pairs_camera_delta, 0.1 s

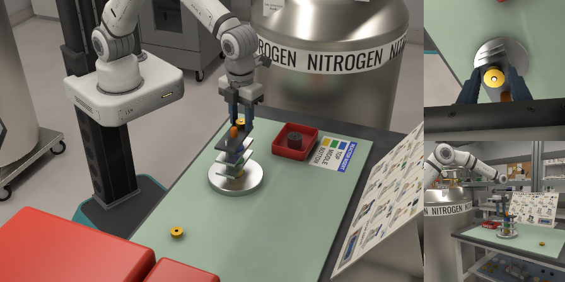R 76 -49 1352, 5 81 58, 72 37 -59, 40. Base. Camera 900, -5 -82 -57

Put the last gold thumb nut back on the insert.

position x=+0 y=-10 z=-7 rotation rx=+0.0 ry=+0.1 rz=+0.1 | base forward=+0 left=+0 turn_left=+0.0
